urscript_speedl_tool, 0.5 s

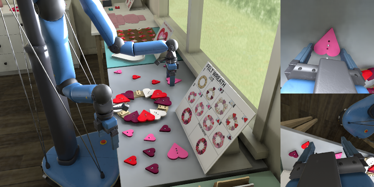R -163 728 814, 0 100 0, -64 0 77, 90. L 152 783 1396, 0 100 0, 9 0 -100, 94. Base. Camera 795, -2 53 85, 100 4 0

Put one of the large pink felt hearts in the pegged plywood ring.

speedl(in_tool([0.000, 0.000, 0.000, 0.00, 0.00, 0.00]), a=5) # right
rq_move(10) # right
speedl(in_tool([0.000, 0.000, 0.001, 0.00, 0.00, 0.00]), a=5) # left
rq_move(33) # left
set_base([0.000, 0.000, 0.000])
